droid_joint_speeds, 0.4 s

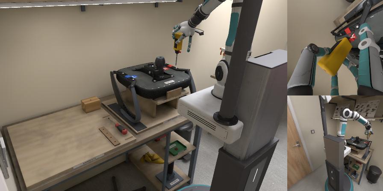R joints 28 0 117 39 29 -147, 598 -197 460, 67 -1 -74, 0 100 -1, 40, tips 0 -31 145, 96 -31 142, 17 20 146, -17 20 146, -89 -29 145. Torso joints 738. Base. Camera -426 854 791, 71 -54 -46, -60 -80 2

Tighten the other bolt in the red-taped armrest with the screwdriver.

[0.00, 0.03, 0.03, 0.07, -0.04, -0.08, 0.84, 0.000, 0.000, 0.000, 0.000, 0.000, 0.000, 0.000, 0.000, 0.000, 0.000, 0.000, 0.000, 0.000, 0.000, 0.000, 0.000, 0.000, 0.000, 0.000]
